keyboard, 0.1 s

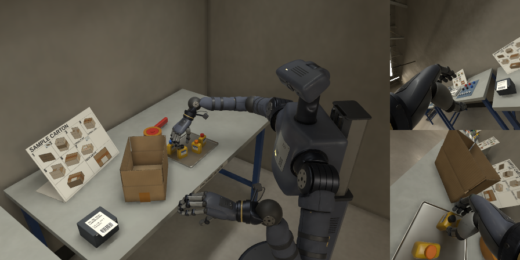R -86 994 1426, 0 100 0, -74 0 -67, 44, tips 15 18 124, 21 77 126, 4 77 125, -13 78 121, -27 81 110. L -22 725 680, -73 67 13, 66 75 -11, 72, tips 15 -3 125, 21 -90 126, 4 -90 126, -12 -91 122, -27 -91 108. Base. Camera 1088, -1 54 84, 100 2 0

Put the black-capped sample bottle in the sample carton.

R> f2 x6 index 0 -1 0 middle 0 -2 0 ring 0 -1 0
